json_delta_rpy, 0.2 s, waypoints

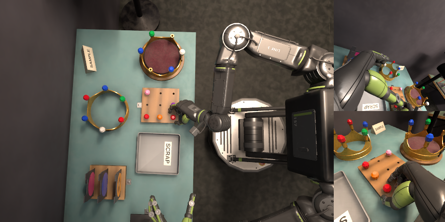R 541 -68 38, 49 28 -82, 50 -87 1, 22, tips 15 21 124, 15 72 125, 6 44 74, -10 40 66, -21 39 59. L 549 193 324, 7 -95 -29, -100 -7 -1, 96, tips 15 12 123, 21 -106 124, 4 -106 125, -13 -107 122, -28 -104 102. Camera 568 6 1053, 0 -10 -100, -100 -1 0

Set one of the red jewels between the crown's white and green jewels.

{"right": {"position": {"x": 0.0, "y": 0.1, "z": 0.2}, "grip": 0.18, "thumb": {"thumb_x": 0.0, "thumb_y": 4.0, "thumb_z": 0.0}, "index": {"index_x": -1.0, "index_y": -3.0, "index_z": 0.0}, "middle": {"middle_x": 0.0, "middle_y": 0.0, "middle_z": 0.1}, "ring": {"ring_x": 0.0, "ring_y": 0.1, "ring_z": 0.1}, "little": {"little_x": 0.2, "little_y": -0.1, "little_z": -0.1}}, "left": {"position": {"x": 0.0, "y": -0.1, "z": 0.0}, "rotation": {"roll": 0.1, "pitch": 0.1, "yaw": 0.0}}}
